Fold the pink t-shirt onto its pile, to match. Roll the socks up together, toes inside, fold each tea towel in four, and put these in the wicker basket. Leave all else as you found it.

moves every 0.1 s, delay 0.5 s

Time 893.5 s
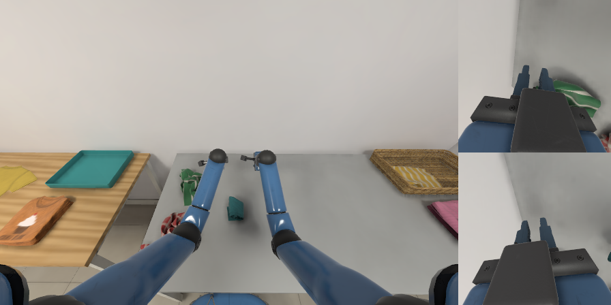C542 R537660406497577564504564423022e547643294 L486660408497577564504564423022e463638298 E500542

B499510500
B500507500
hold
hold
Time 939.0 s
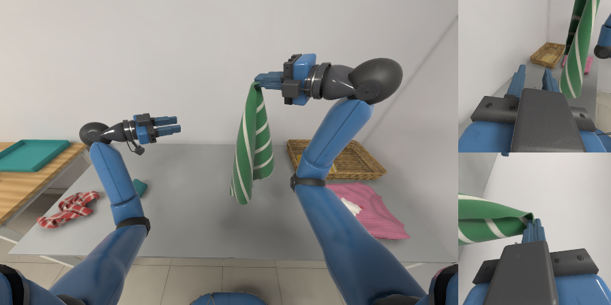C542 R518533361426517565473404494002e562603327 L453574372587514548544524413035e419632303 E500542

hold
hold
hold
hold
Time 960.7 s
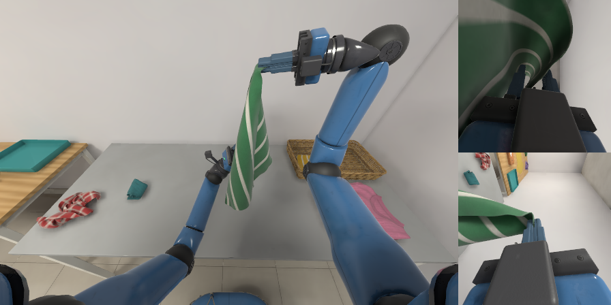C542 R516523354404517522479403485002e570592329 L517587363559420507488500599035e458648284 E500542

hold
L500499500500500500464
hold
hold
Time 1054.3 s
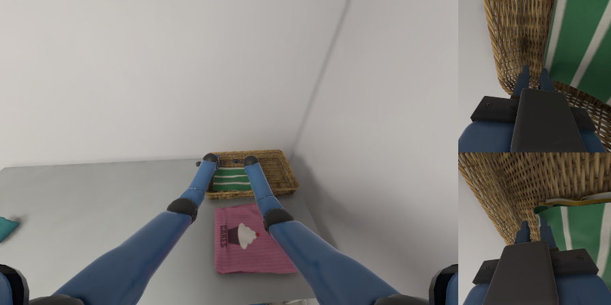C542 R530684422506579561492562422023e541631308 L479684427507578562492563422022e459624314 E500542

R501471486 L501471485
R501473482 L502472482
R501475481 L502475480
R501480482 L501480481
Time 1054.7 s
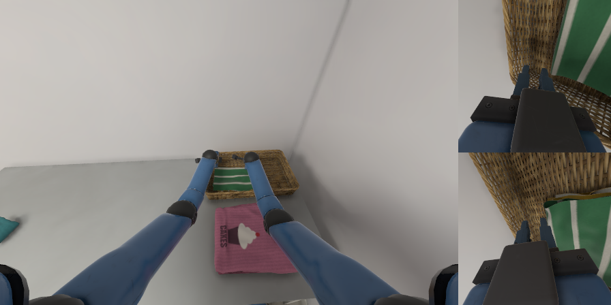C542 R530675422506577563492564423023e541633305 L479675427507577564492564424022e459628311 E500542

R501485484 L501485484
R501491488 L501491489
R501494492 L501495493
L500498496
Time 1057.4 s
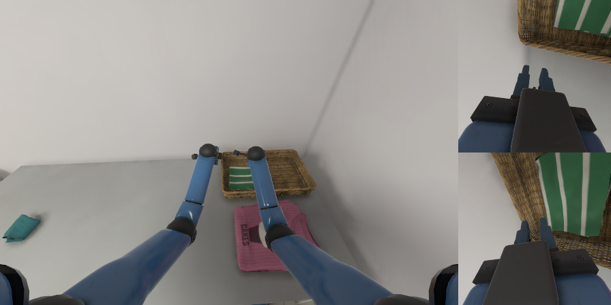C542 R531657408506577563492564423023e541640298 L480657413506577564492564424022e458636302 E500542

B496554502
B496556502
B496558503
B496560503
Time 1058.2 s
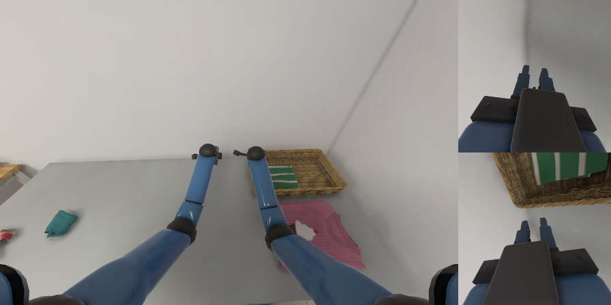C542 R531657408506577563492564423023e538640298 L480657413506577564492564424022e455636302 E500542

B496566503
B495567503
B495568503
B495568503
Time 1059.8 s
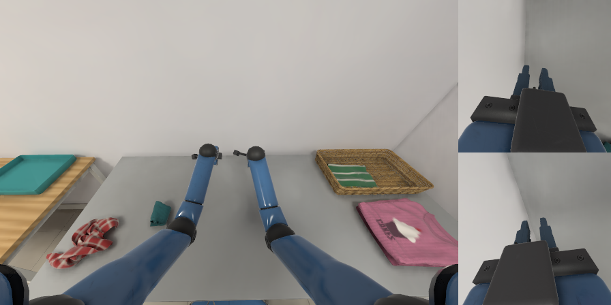C542 R531657408506577563492564423023e538640298 L480657413507577564492564424022e455636302 E500542

B496558503
B496556503
B496554502
B497552502
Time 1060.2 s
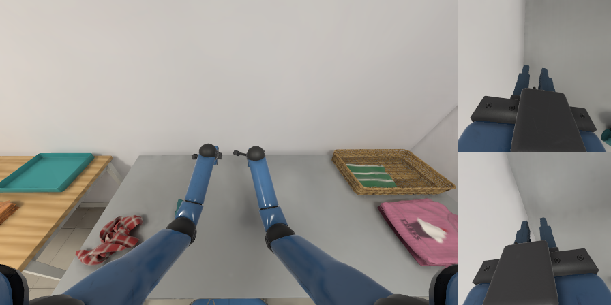C542 R531657408506577563492564423023e538640297 L480657413507577564492564424022e455636302 E500542

B497550502
B497547502
B497544502
B497542502
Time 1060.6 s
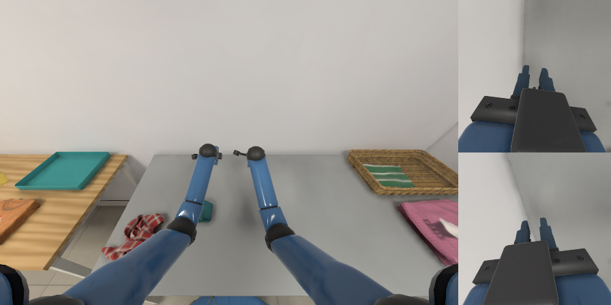C542 R531657408506577563492564423023e539640298 L480657413507577564492564424022e456636302 E500542

B497539501
B498536501
B498533502
B498530502
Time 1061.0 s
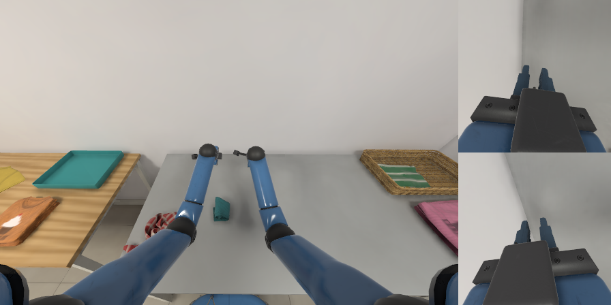C542 R531657408506577563492564423023e542640298 L480657413507577564492564424022e459636302 E500542

B498527501
B499524500
B499521501
B499517501
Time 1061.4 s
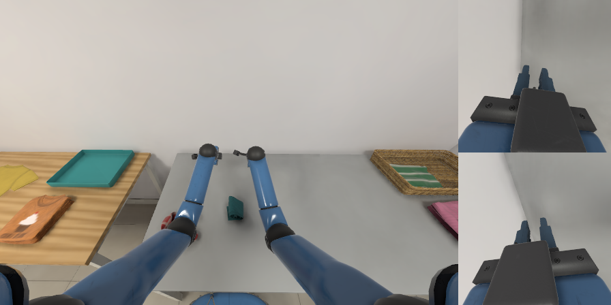C542 R531657409506577563492564423023e540640298 L480656413507577564492564424022e457636302 E500542

B499514501
B499510500
B499507500
hold
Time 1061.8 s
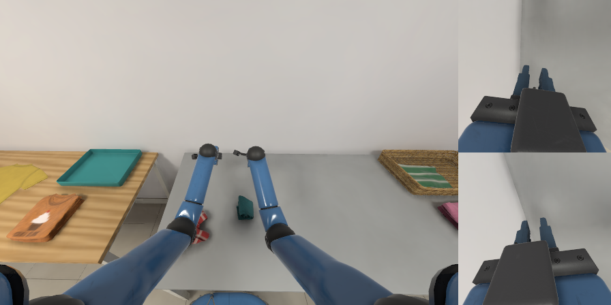C542 R531657408506577563492564423023e541640298 L480657413507577564492564424022e458636302 E500542

hold
hold
hold
hold
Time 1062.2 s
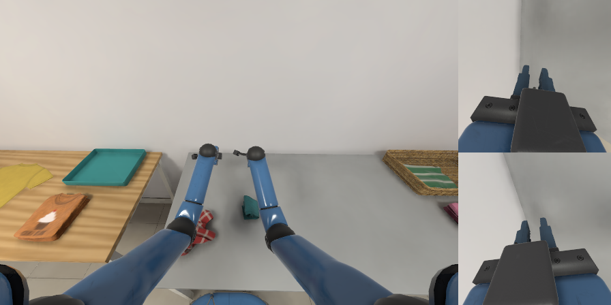C542 R531657408506577563492564423023e542640298 L480657413507577564492564424022e459636302 E500542

hold
L496499495500500500528
L493500491499500500500
L488500485
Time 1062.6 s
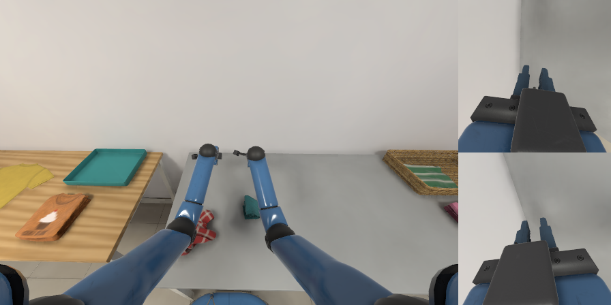C542 R531657408506577563492564423023e541640298 L480657413506577564492564424022e458636302 E500542

L483501479498499501500
L479501473497499501500
L476501469497500501500
L475502468497500501500
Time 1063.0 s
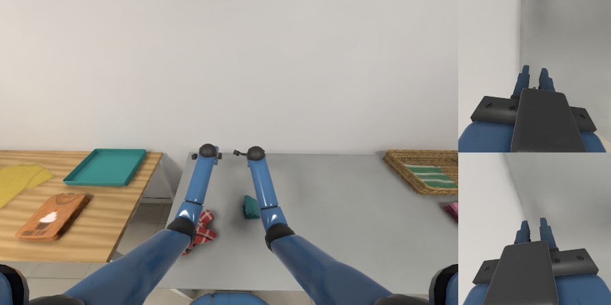C542 R531657408506577563492564423023e542640298 L479656412507577563492564423022e458638301 E500542

L476502467497499501500
L477502466497499501500
L478503465497499502500
L478503464496499502500
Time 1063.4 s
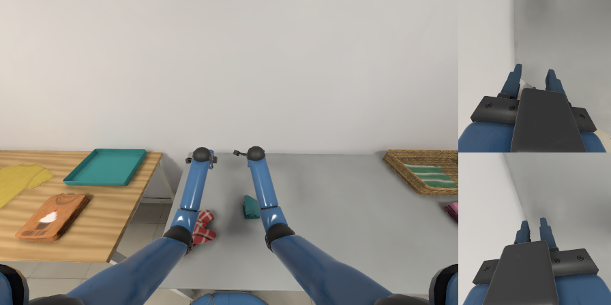C542 R531657408506577563492564423023e542640298 L470657400505579561492561421050e453644293 E500542

L479503464496499501500
L481503464497499501500
L482503463497499501500
L482504462495499501500
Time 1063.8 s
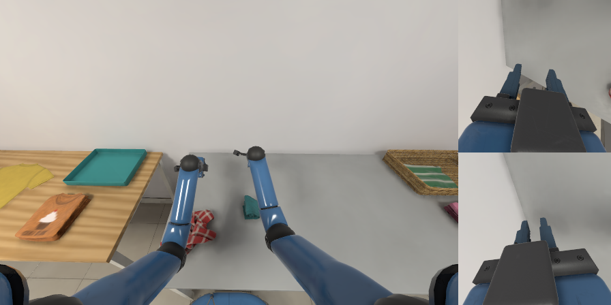C542 R531657408506577563492564423023e542640298 L461658388504581558492558419050e449650283 E500542

L484505462495499500500
L485507462495498500500
L485508462495498500500
L486509462495498500500
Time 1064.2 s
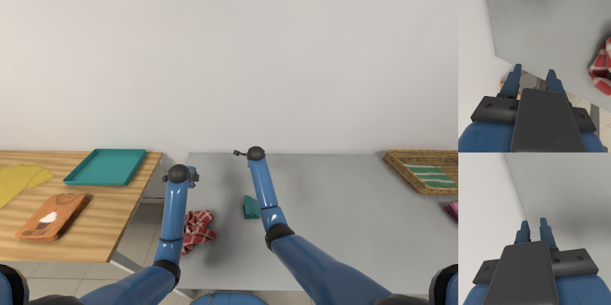C542 R531657408506577563492564423023e542640298 L451659370501584554492554416050e446654272 E500542

L487510461495498501500
L487511461495498501500
L489511462495498500500
L491509467495498500500
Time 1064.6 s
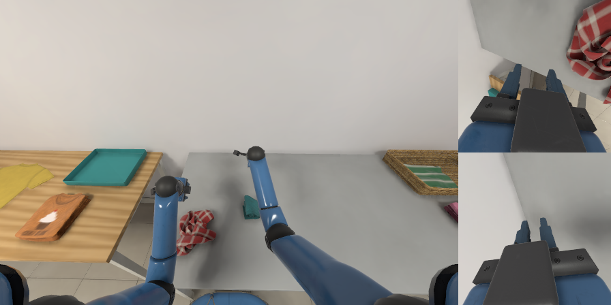C542 R531657408506577563492564423023e542640298 L444662353500588548494548412050e444657260 E500542

L493508472496499500500
L495506479497499500500
L497504486
L498502494
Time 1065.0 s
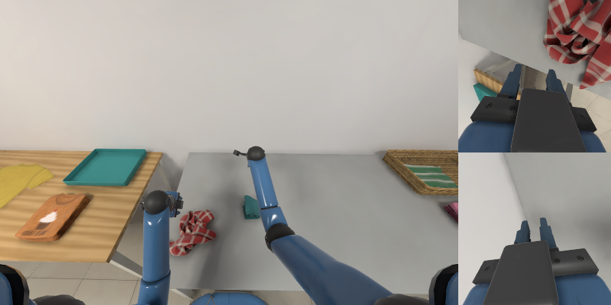C542 R531657408506577563492564423023e542640298 L439666338498590543496542410050e444659246 E500542

hold
L500500500
hold
hold
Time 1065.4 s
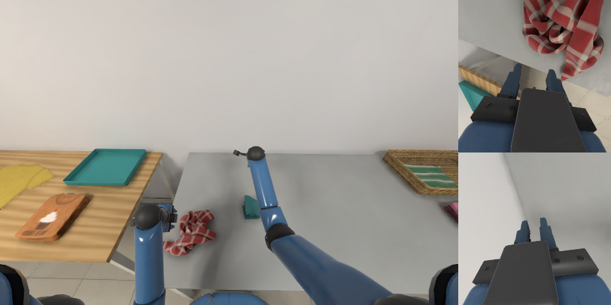C542 R531657408506577563492564423023e542640298 L436669327498593538498538407050e445659238 E500542

L498501498499500499500
L495502496
L492503494499501498500
L490505491498501496500
L488508488497501495500
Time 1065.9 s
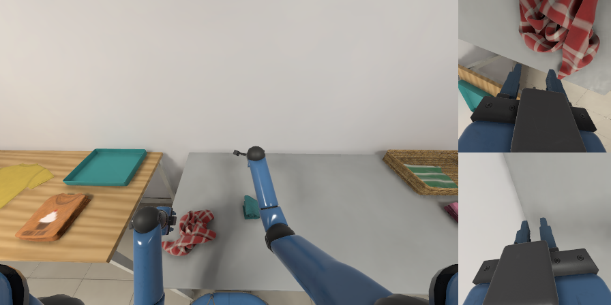C542 R531657408506577563492564423023e542640298 L436669326498593538498538407050e445659237 E500542

L487510487496501494500
L487512487496501493500
L487514487496501493500
L488515487496501493500
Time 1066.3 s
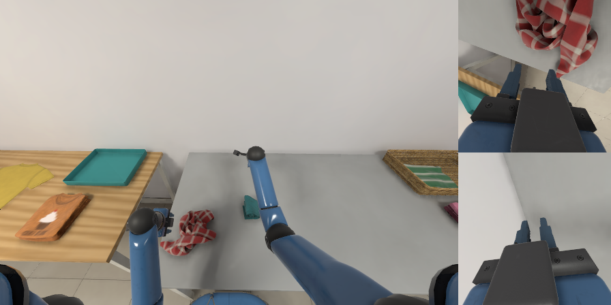C542 R531657408506577563492564423023e542640298 L432671324501593536498536407050e446659236 E500542

L490516489496501493500
L493518490495502492500
L496520492494502492500
L499522493493502493500
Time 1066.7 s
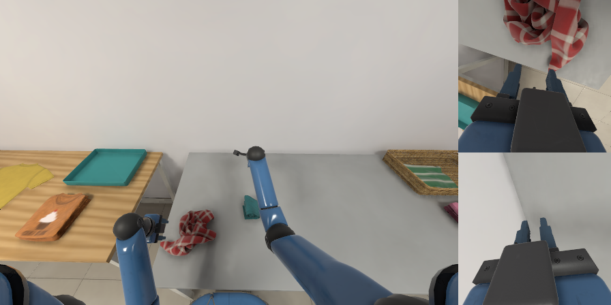C542 R531657408506577563492564423023e542640298 L427676318512595530500530405050e448658236 E500542

L501522494493501494500
L502519496493501495500
L502516497494501497500
L502511498496501498500
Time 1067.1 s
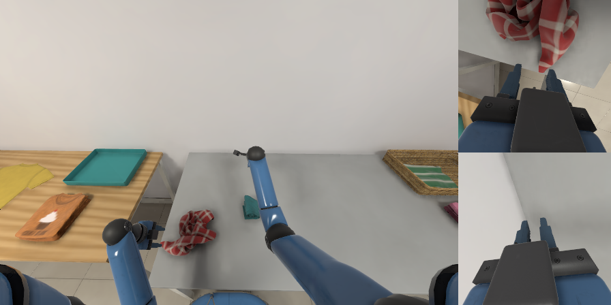C542 R531657408506577563492564423023e542640298 L423684314524594523501523403050e448659237 E500542

L502507499497501499500
L501504499
hold
hold
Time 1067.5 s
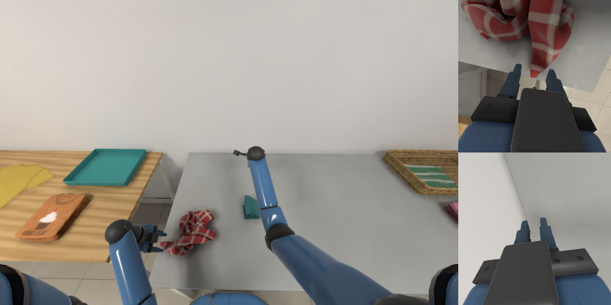C542 R531657408506577563492564423023e542640298 L424693312531594512501513401050e447659239 E500542

L500499500
hold
hold
L500501500
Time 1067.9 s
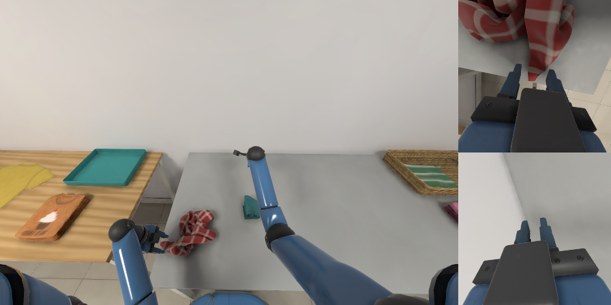C542 R531657408506577563492564423023e542640298 L425695311532594510500510401050e447659240 E500542

L501502500
L501503500
L501504500
L501504499
L501504499
L501503500
L501502500
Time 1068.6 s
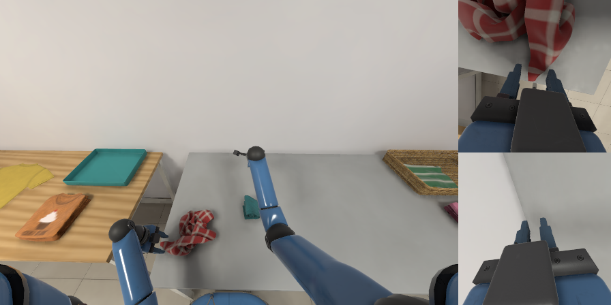C542 R531657408506577563492564423023e542640298 L425696311532594510500510401050e447659240 E500542

hold
hold
hold
L500500500500500499460
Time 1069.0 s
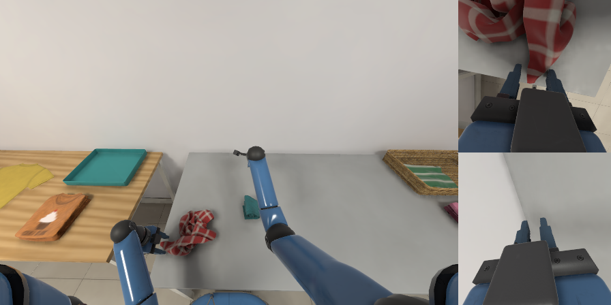C542 R531657408506577563492564423023e542640298 L425698311532594510500510401050e447659239 E500542

L500500500500500499460
L500500500500500500460
hold
L500500500500500500460
L500499500500500500490
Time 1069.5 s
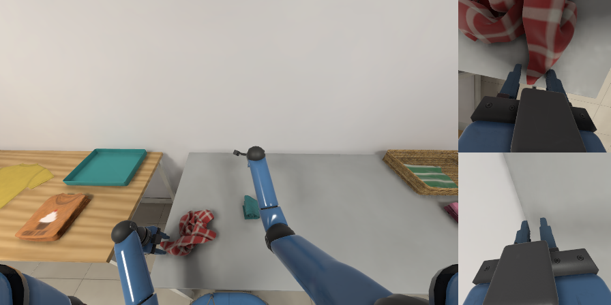C542 R531657408506577563492564423023e542640298 L425698311533594510500510401050e447659239 E500542

L500499500500500500492
L500500500500500500494
L500500499500500500490
L500500499500500500491
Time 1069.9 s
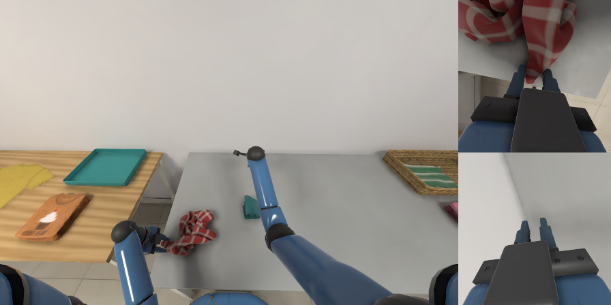C542 R531657408506577563492564423023e542640298 L425698311533594509500510401015e447659239 E500542

L500500500500500500495
L500500500
hold
hold
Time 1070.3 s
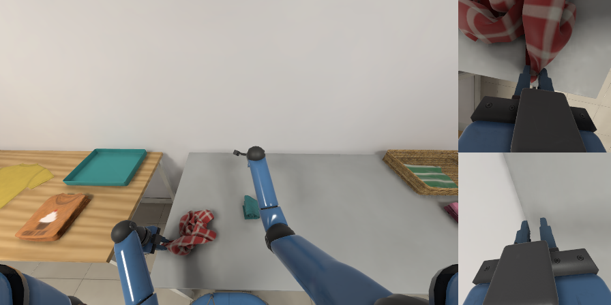C542 R531657408506577563492564423023e542640298 L425698311533594509500510401012e447659239 E500542

hold
hold
hold
hold
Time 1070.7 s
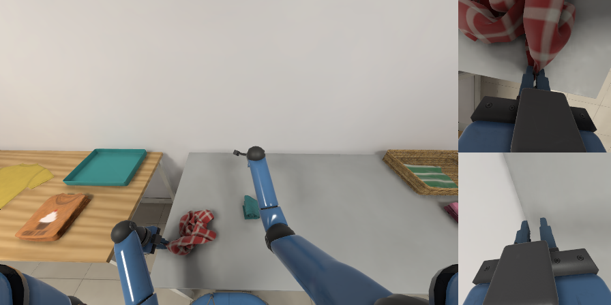C542 R531657408506577563492564423023e542640298 L425698311533594510500510401003e447659239 E500542

R500501499500500502514 L500497500501499500500
R500502497499499505500 L500494501502498499500
R501503495498498508500 L501490502504498497500
R501503493498498510500 L503486503505497496500
R502504491497497513500 L504481505506496496500
R501504490496496515500 L505477506507496495500
R501502490496496516500 L506474506507496494500
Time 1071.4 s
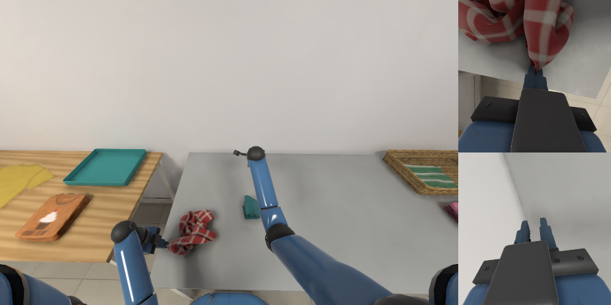C542 R531657408504577563491563423023e543640297 L425697311533594511501511401003e448659239 E500542

R500500490497497516500 L506472507507495494500
R499500489497497516500 L506470508507495494500
R499499488496496517500 L507468508507496494500
R499496488497496517500 L509465509509497493500
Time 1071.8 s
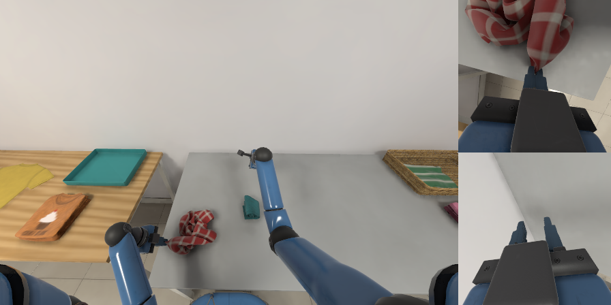C542 R532659405489579560483558420037e547642296 L427690313538590520507519402003e448659238 E500542

R498494488498497516500 L511462510510498493500
R498492488499497516500 L512459511510499493500
R498489488499497516500 L512456512510499492500
R498487489498497515500 L513456512509499492500
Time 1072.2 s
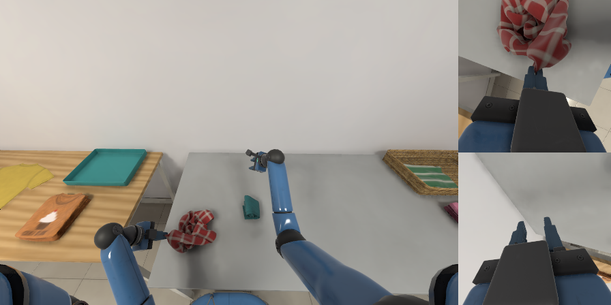C542 R531659400466577555474549416037e553644293 L429678316544584532516528405003e448659239 E500542

R498487489498497514500 L513456511509500493500
R498487489499497514500 L513457511509500493500
R498486489499497515500 L513457512509499493500
R498486489499497514500 L513457512509500494500
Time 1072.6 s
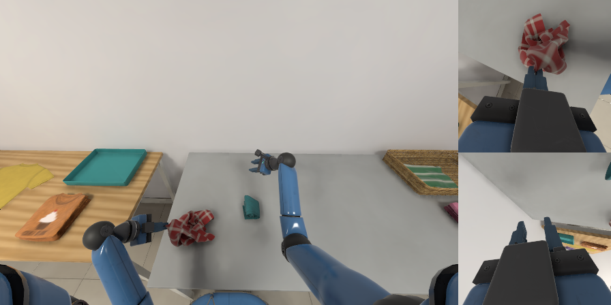C542 R531656395446567551468539414037e557646290 L434660321550574545522539411003e446659242 E500542

R499486490500497513500 L512457511509502496500
R499486490500497512500 L512457510508504497500
R500486491500498512500 L512457511508504497500
R499486491501498512500 L512457512508504497500
